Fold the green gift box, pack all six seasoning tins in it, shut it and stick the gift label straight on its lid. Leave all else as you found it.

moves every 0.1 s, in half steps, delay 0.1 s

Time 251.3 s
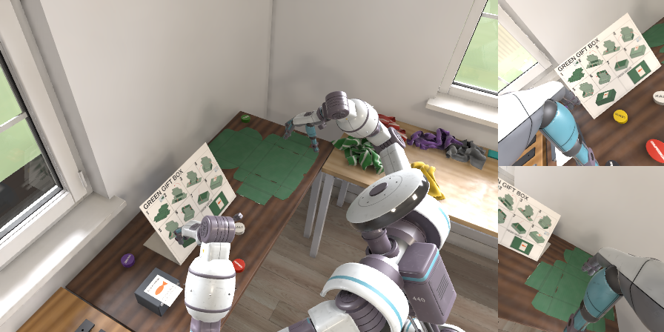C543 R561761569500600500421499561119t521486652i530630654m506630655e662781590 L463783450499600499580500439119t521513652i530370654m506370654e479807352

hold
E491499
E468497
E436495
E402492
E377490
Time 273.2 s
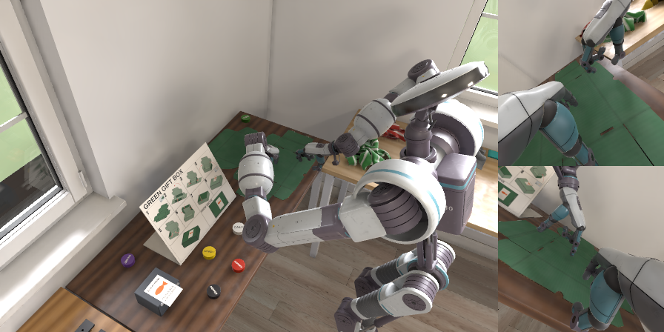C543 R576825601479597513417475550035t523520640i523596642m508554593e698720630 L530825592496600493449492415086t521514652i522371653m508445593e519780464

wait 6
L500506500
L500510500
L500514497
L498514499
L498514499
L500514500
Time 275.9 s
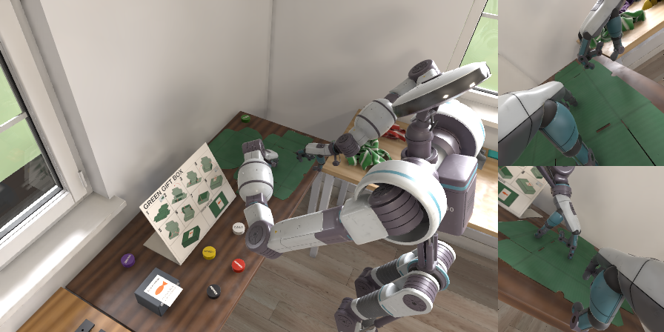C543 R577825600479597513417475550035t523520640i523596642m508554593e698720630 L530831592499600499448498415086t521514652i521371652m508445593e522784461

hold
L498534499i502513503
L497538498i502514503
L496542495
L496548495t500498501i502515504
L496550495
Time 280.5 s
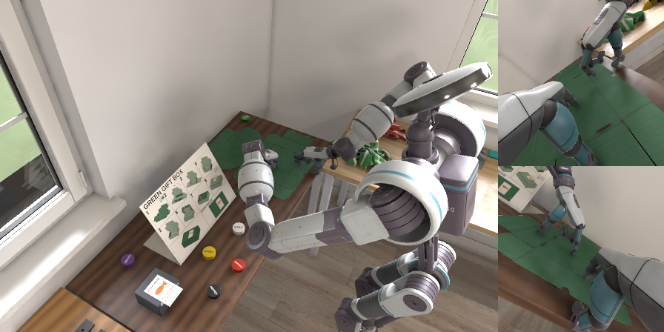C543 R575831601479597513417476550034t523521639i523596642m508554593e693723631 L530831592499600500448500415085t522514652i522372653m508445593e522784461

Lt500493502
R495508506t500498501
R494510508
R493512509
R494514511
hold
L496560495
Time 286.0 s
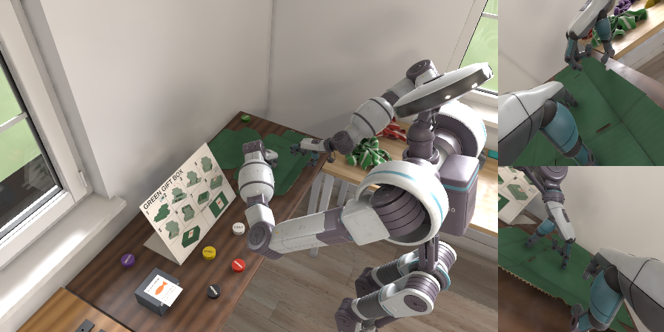C543 R568820606475596515418471549038t523517641i523596642m508554593e694721631 L530831592498600501449500414085t521514652i521372653m508445593e522785461

R439490539484500475500t502511498e433454514 L500562493i506516504
R436496544489500484500t502512497e434466510 L500564493
R440506542493500492500 Lt502495502
R442520539500502500500
R450532535505502506500
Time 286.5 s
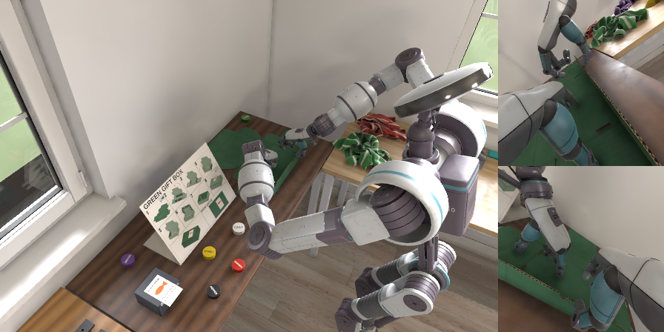C543 R556816613492600504414491551030t523525637i523596642m508554593e679708634 L530831592498600501450500414085t522514652i522372653m508445593e522784461

R456536531509500512500t502501502
R461542528506500512500t501500502e476534499
R468548526504500508500t501499502 L502562491t500495501
R474550520t498498501 L501560493
R481554518t498499502
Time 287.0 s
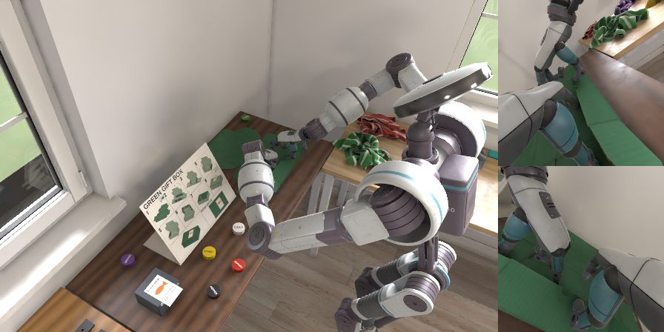C543 R546823618486599508415484550032t524523638i523596642m508554593e671715634 L530831592498600500450499414085t521513652i521371653m508445593e522785461

R488554516t497500502 L502562494
hold
R491548521t499500504 L499564494
L498566496t503495501
Lt504495501i508517505
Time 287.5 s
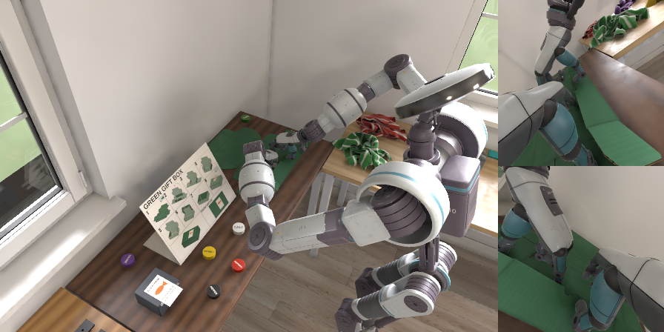C543 R546825617488599508415485551031t520524634i523596642m508554593e668716634 L530831592498600500450499413085t520513652i520371652m508445593e522785461

Rt499499505
Lt505495501
hold
Rt501499505 Li508518505
Rt499500506e518548493
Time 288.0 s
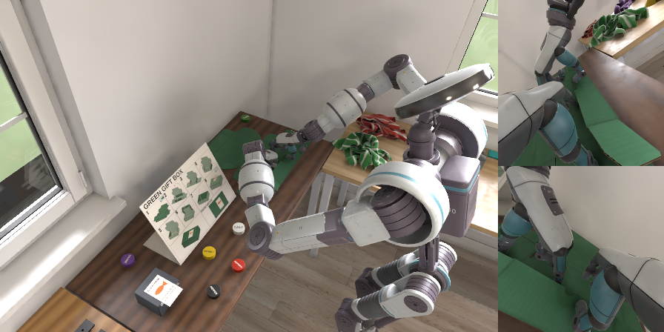C543 R546825617488599508415485551032t519523634i523596642m508554593e668716634 L530831592498600500450499414085t521512651i521369652m508445593e522785462

Rt500500505e529564492
Rt498500505e533568490
Rt500500505e531568489 Lt505496501
R492546524t498500505e530566488
Rt500500505e529564485
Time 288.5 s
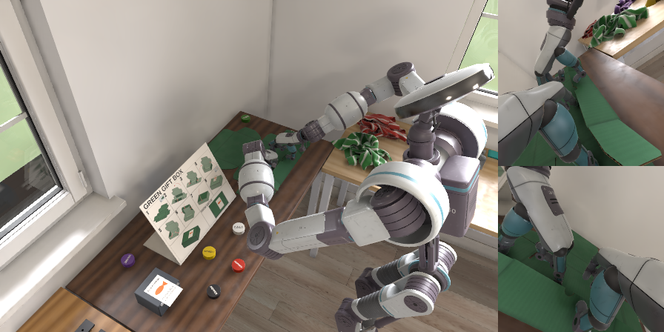C543 R545825617488599508415485551032t519523634i523596642m508554593e673724633 L529831592498600500450499413085t521512651i521369652m508445593e522785461

Rt498501505e528564484
Rt501501505e528562484
R493546522t499501505e526562482
Rt500501505e525562481
R493546522501498506500t498501505e525560481
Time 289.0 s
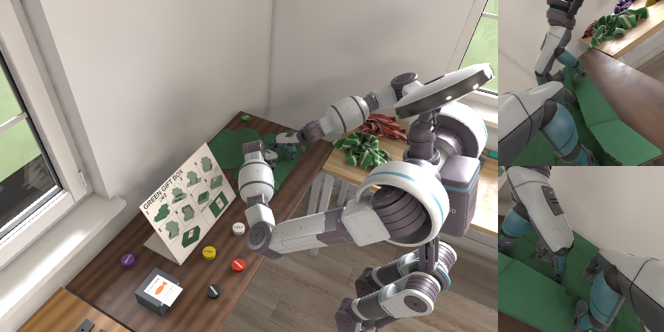C543 R545825617488599508415485551032t519523634i523596642m508554593e679735630 L529831592498600500450499414085t522512652i522370652m508445593e522784462

Rt500501505e524560478
Rt498501505e523560477
R491546521t500501505e521558476
Rt498502505e520558475
Rt500501505e521558473
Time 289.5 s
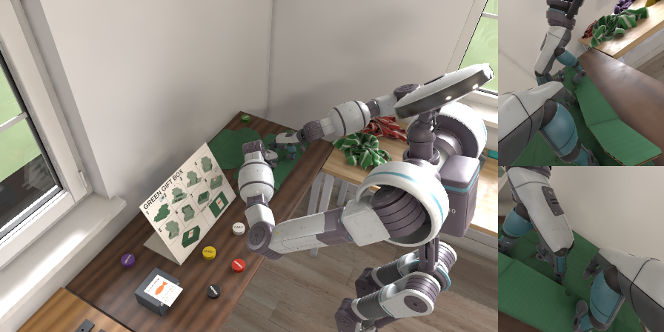C543 R545825617488599508415485551032t518523634i523596642m508554593e683746626 L529831592498600500450499414085t522512652i522369652m508445593e522785462

Rt499502505e521560473
R494548521t501502504e520558470
Rt499502505e519558469
R493546519t501502505e518560466
Rt499502505e517562465
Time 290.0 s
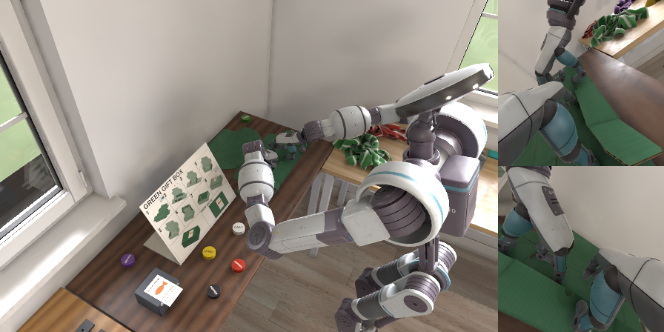C543 R545825618487599508415485551032t518523634i523596642m508554593e687757621 L529831592498600500450499414085t522512652i522370652m508445593e522784461

R493546519502498504500t501502505e515560464 Lt504496500
Rt499502505e515560461
R491546518t501502504e515560458 Lt506497500
Rt499502505e513560457 Lt502496500
Rt501502504e513562454 Lt503496501
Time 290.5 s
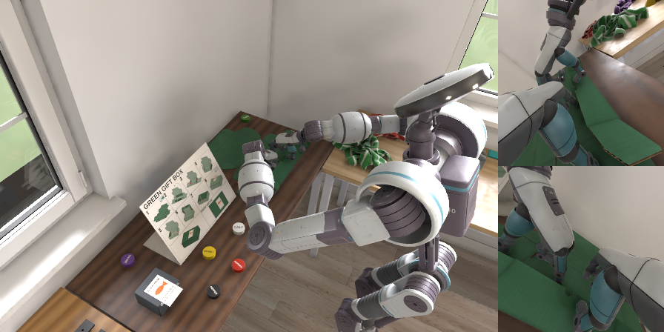C543 R545824618487599509415485551032t518523634i523596642m508554593e689769614 L529831592498600500450499414085t522513651i522369652m508445593e522784461

R492548517t500502505e511562453 Lt506496501
R499536514499494504500t499500508i499502504e517540465 Lt504496501
R509516512499486502500t498497512i498506509
R519500507499478502500t501495515i498507511 Lt504495501
R528486504499470504500t502492513i499505508
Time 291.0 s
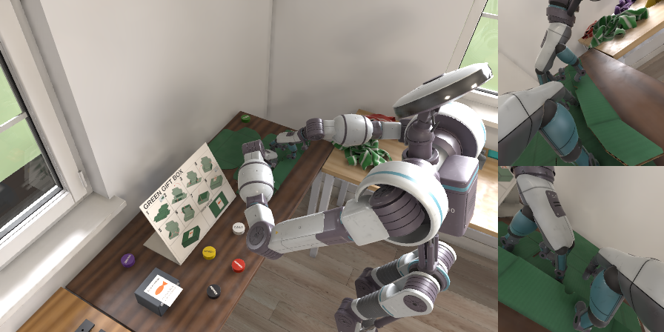C543 R547823618488599508412486545036t517522643i522601649m508554593e692777608 L529831592498600500450499414086t523514650i523370652m508445593e522784461

R533476500498464506500t503491507i500509504 Li505518505
R533476500498462506500t503491503i500511501 L506564492t501495501
R532482502498462506500t502487501i500513500 Li504518504
R531486506498462506500t502484500i500511500
R529490508498462506500t501481500i500510500 Lt500494501i503517504
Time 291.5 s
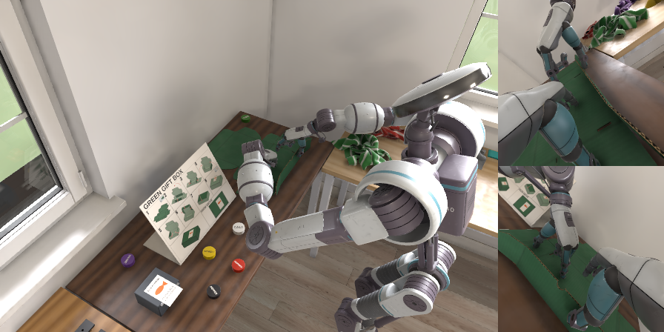C543 R556816616482598504403481515060t522506653i521618654m508554593e704761615 L529831592499600500449499414086t524514650i523370653m508445593e522784461

R528494506496462505500t500484499i501509499
R525496507496464502500t499490499i501506499
R521498506497464498500i500503499e503462515
R518500506496462495500e495474514 Li503518505
R516500505496462495500
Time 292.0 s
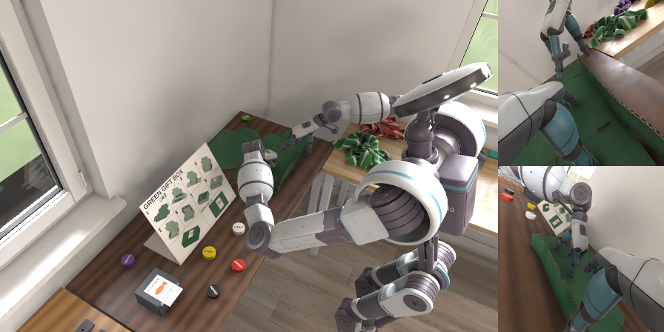C543 R564812616481598497404481478085t522486652i521629653m508554593e710745620 L529831592498600500449499414086t524514650i522370652m508445593e522784461

R518502503496462495500 Lt500495501
R519504502498462496500
R520504503498462496500
R522506504497464498500 L503562492t500494501
R525506504497464498500 Li504517504
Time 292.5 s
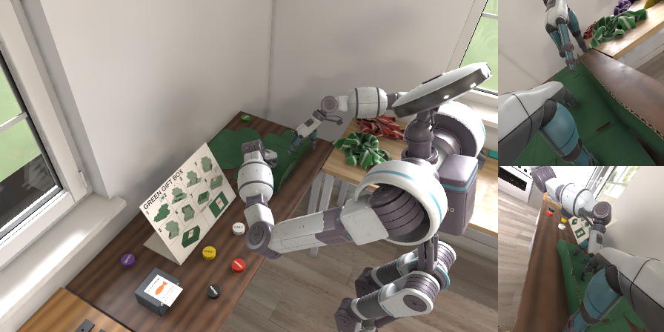C543 R569811615485599493415483449085t522486652i521629653m508554593e708746621 L529831592498600500449499414086t523514650i522371653m508445593e522785461

R528508504498462496500 Lt499494501
R528506504500462497500
R528508504498462499500
R526512505501464496500e481500505
R527520508505468491500
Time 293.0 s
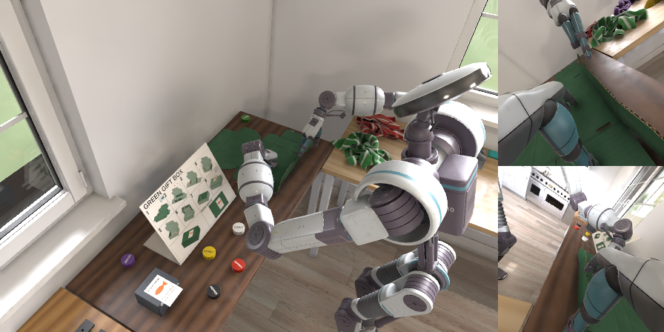C543 R578812614489599489437484424085t522486652i521629653m508554593e705748621 L529831592498600500449499414086t523514650i522370652m508445593e522785461

R522530514510476487500
R511546521517486485500 Lt499494501
R492546527518494486500
R471534528 Lt499494501
R461518531502490497500
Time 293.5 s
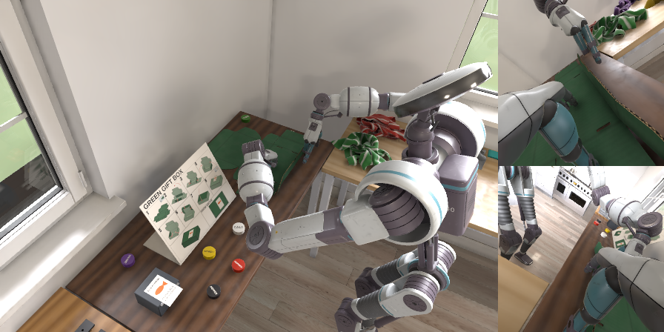C543 R581820618499600500449500414085t522486652i521629653m508554593e700749622 L529831592498600500449499414086t523514650i522370652m508445593e522784461

R464510527498476499500 Lt499494501
R470506522500468500500
R475506516501464498500 Lt498494501
R474506510500464497500t499500500
R469504504498464499500e436504504
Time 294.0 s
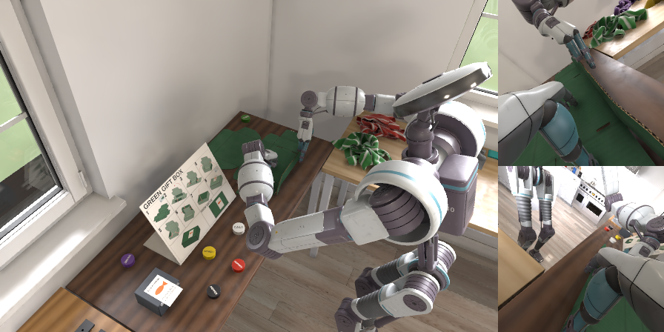C543 R574820623499600500472500404086t523486652i521629653m508554593e685753623 L529831592499600500449499414086t522514650i521370652m508445593e522784461

R465504493498466499500e438502502
R461504482501468498500t498502500e437506500
R458506473501476498500e447510497
R460508464e460512497
R465506460e475510496
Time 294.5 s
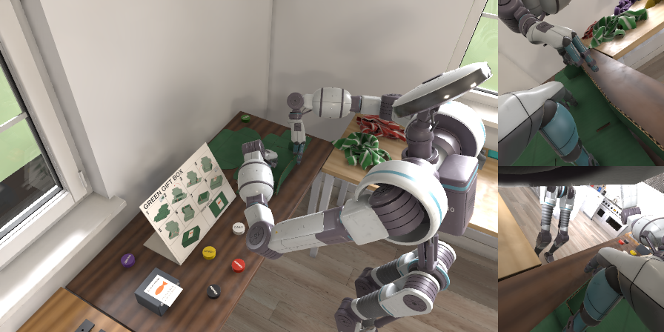C543 R565820618500600501497500400085t522486651i521629653m508554593e669755623 L529831592499600500449499414086t522514650i521370652m508445593e522784461

R470508457498506499500t498501500
R476508456498516499500
R483510454500524500500 Lt498494501
R487508457500530500500t499502500
R493508464499532502500t500502500
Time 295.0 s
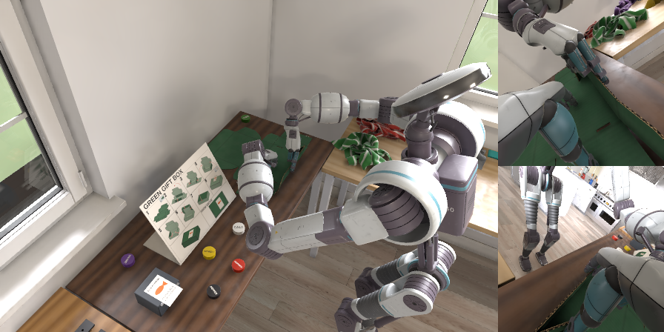C543 R559820603501600501481501402085t520486651i521629653m508554593e669759621 L530831592499600500449499414086t522514650i521370652m508445593e522785461

R496506476499526502500
Rt501504501
R497506513497496500500t502505502
R497506533497478500500t503505502i500501500
R501504548497470500500t503503501
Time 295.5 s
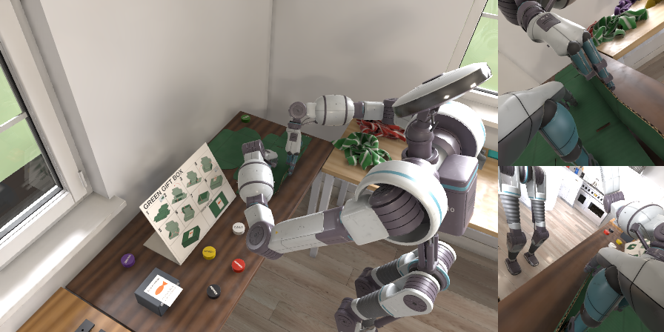C543 R559820602499600501477501403081t521491652i522630653m508554593e670759621 L530831592499600500450499414086t522514650i521370652m508445593e522785461

R506500560498470499500 Lt497494501
R511488564500476497500t502499499e480476510
R512470557500484497500t501497500e490470513
R513456555498494499500t499507501i499496501
R512454560496506499500t498511501i499493501
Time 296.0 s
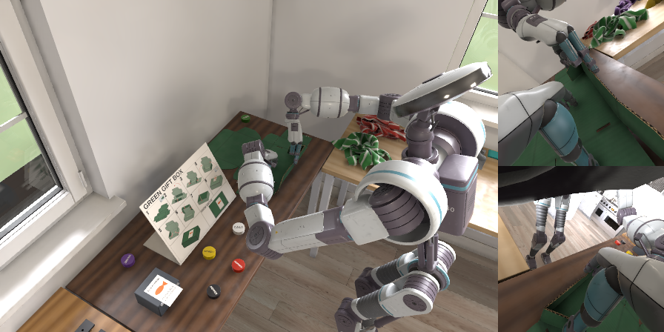C543 R562814615499600500496500400081t523490652i522628653m508554593e666755623 L530831592499600500450499414086t522514650i521371652m508445593e522784461

R509464573492516501500t499514500i500491501
R510492589488526503500t499511500i500493500
R510512599485532503500t500510500i500495499
R509516603484534505500t500509497
R507514602484534505500t501510490i500495499e500496503
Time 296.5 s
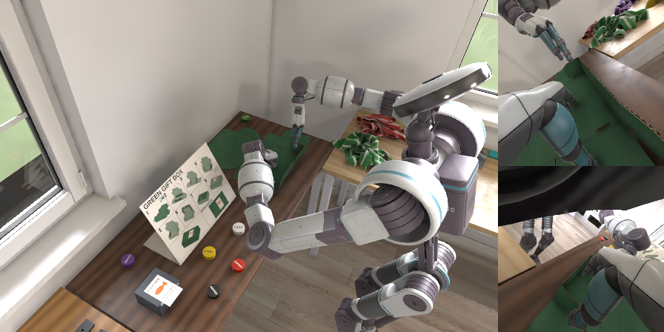C543 R565808635496599490475490404054t521509653i521613656m508554593e670752624 L530831592499600500450499414086t522514650i521371652m508445593e522784461

R509516600485534503500t502508488i500493499e495494504
R508516592488530503500t500502495i500491496
R505516575490524503500t500501497i500491491
R502514550494516501500t500501497i500495493
R499510524i501496492
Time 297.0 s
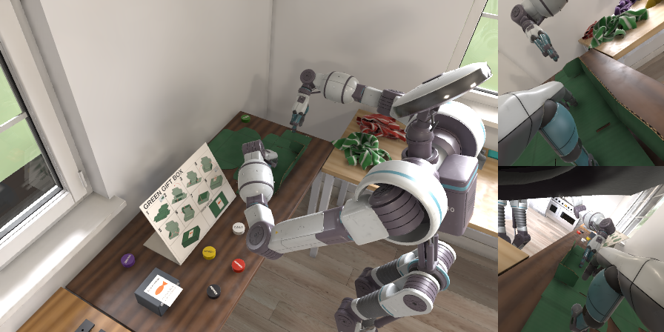C543 R568810657488597479452476416038t522518643i522599649m508554593e667751625 L530831592499600500450499414086t522514650i521371652m508445593e522785461

R495508509500502500500t500505497i500496501
Rt501512497i501488500m500500496 Li505517504
Rt500499500i500500498m500501500 Li505517505
Rt501502500i501497497m500500499
Rt501505499i501495497m500500497
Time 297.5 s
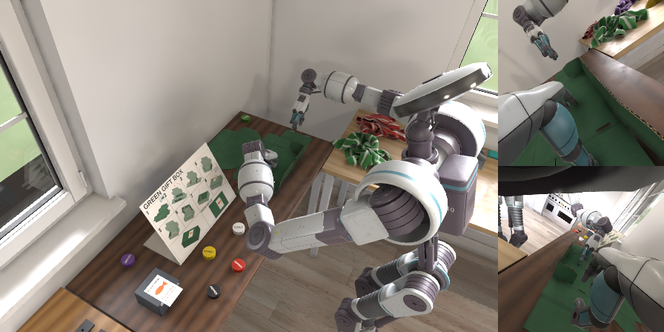C543 R568810658488597479450476417029t523525639i523593645m508555591e667751625 L530831592499600500450499414086t522514650i521371653m508445593e522785461

R495510506t501509498i501491498
R495510506500500500500t500494501i500505498m500500502
Rt499490502
R497508508i499509499m500500504
hold
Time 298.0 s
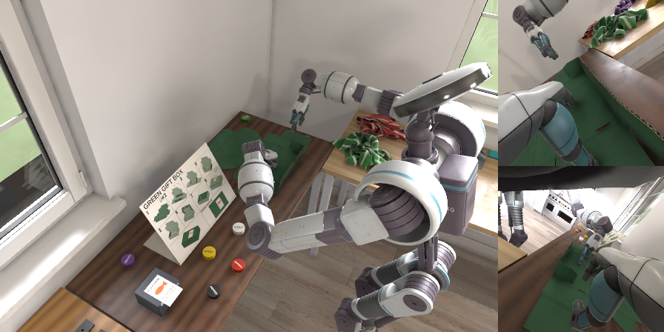C543 R568810658487597480450476417032t523522640i523594642m508554592e667751624 L530831592499600500450499414086t522514650i521371653m508445593e522785461

hold
hold
hold
R498510506 L501534498
R501512506 L503508502
R504510505 L520502513486500502500
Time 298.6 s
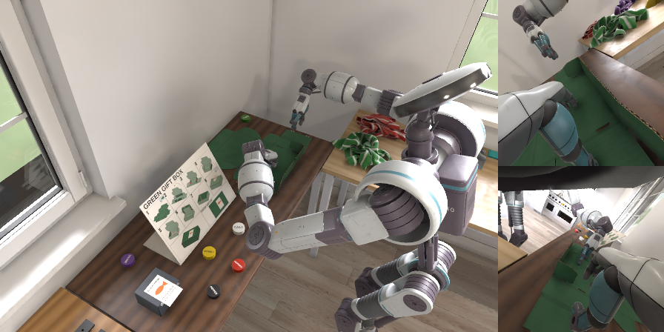C543 R568811658487597480450476417035t523520640i523596641m508554593e667752624 L530831592499600499450499414083t520512651i521371653m508445593e522785461

R507504500 L539504518487498497500t501503501i504514503
R511506496 L559508525490496493500t502505501i503507501
R511510499 L570510531496496489500i502501500
R510514500 L569510525497496490500i501497500
R510516500 L563508513496496492500i501496499
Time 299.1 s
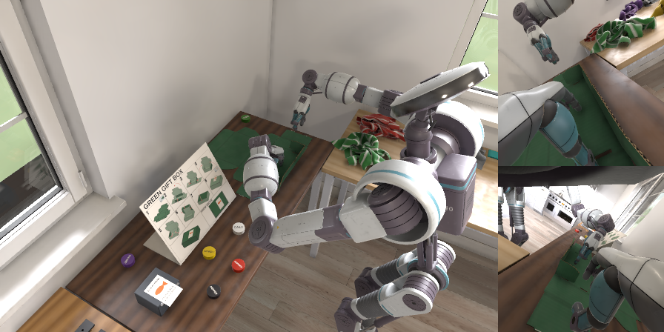C543 R570812659487597480450476417035t523520640i523596641m508554593e670752624 L542830599506600495453499412077t521514652i526387657m508445593e527787469

R512514497 L558508494i500496499
R515514497 L548508477500500497500i500498500
R515514497 L540508468i499500501
R515514497 L537508468i496493498
R514514498 L534506468i497492497
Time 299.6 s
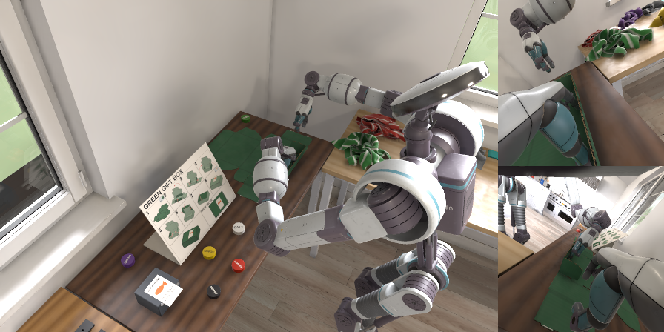C543 R573814658487597480450476417035t523520640i523596641m508554593e672753624 L555830596509599495454499411079t521513652i526382656m508445593e530790466

R516516499 L534506468i497491497
R515516497498500499500 L530506470t501501500i498489496
R515514497 L527506475i498490496
R514512498 L517504485i499492497
R513510500 L502504494i500494498
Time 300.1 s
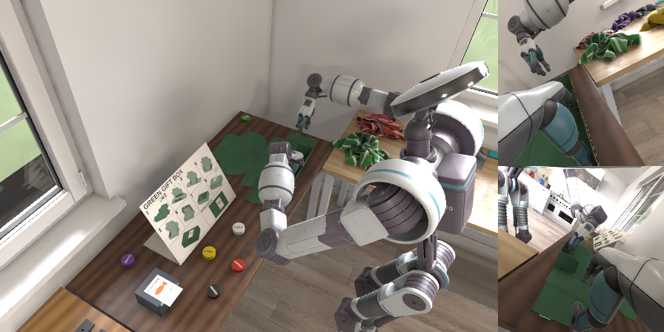C543 R577817658488597479450476417035t523520640i523596641m508554593e676753624 L563830588509599495454499411084t521514652i521374654m508445593e531794459

R511510499 L482502497499500502500
R511510499 L462500493498502506500i501499500
R510510497 L442498490498504509500
R507508498 L429496491498506509500
R506508499 L425496490497506510500e465470493
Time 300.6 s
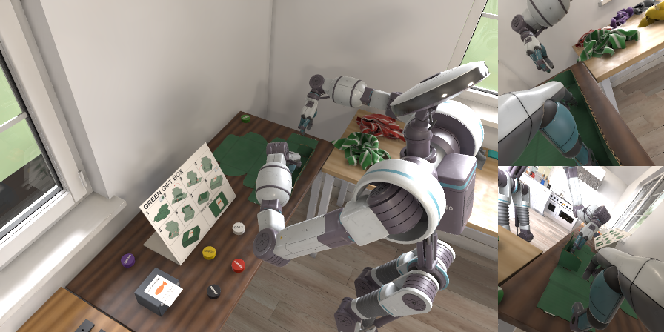C543 R580819658488597479450476417035t523520640i523596641m508554593e678754623 L554830586504600494452496412086t522514652i522370653m508445593e526790458

R506506499 L427496489499506512500e466470492
R506508499 L442498490498504509500
R506506499 L458498493498502506500
L478500496
hold
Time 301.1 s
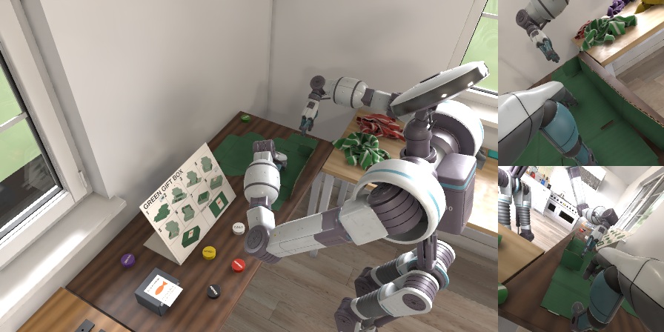C543 R581820658488597479450476417035t523520640i523596641m508554593e679754623 L538828584496600492449491414086t522514652i522370653m508445593e520785456

hold
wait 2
R501500498
R504498495 L500504500
R505496494
L503504500
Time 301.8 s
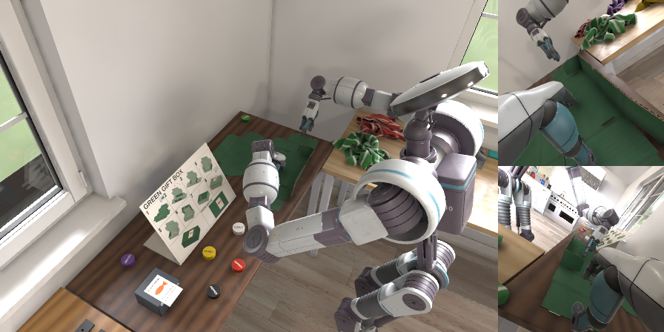C543 R581820657488597479450476417035t523520640i523596641m508554593e680754623 L538828584496600492450491414086t522514652i522370653m508445593e520785456

hold
L500502500
hold
hold
L500506500
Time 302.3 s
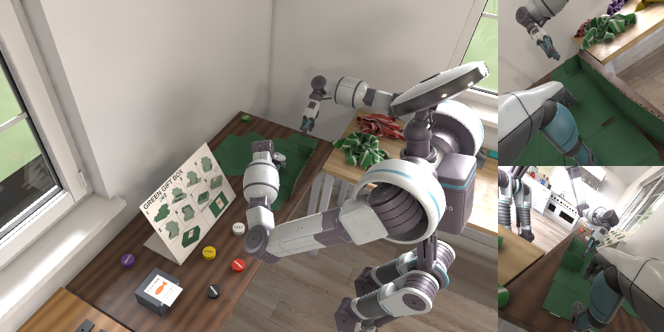C543 R581819657488597479450476417035t523520640i523596641m508554593e681754623 L538829584496600492450491414086t522514652i522370653m508445593e521785456

L501512498
L500514497
L500516497i500501500
L498522499
L498526499
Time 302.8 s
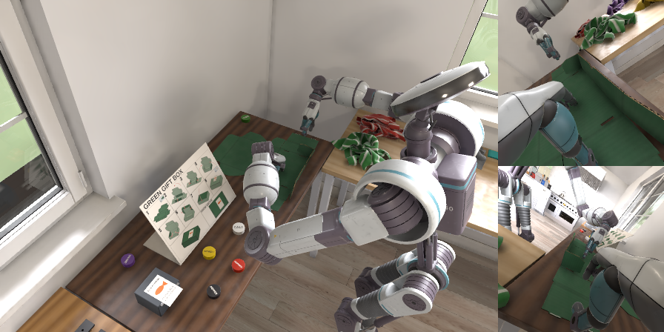C543 R582819656488597479450476417035t523520640i523596641m508554593e681754623 L538830584497600494449493414087t522514652i521369652m508445593e521786455

L498532499i501502501
L500534497i501503501
L500534497
L500532500i501504502
Li501505502
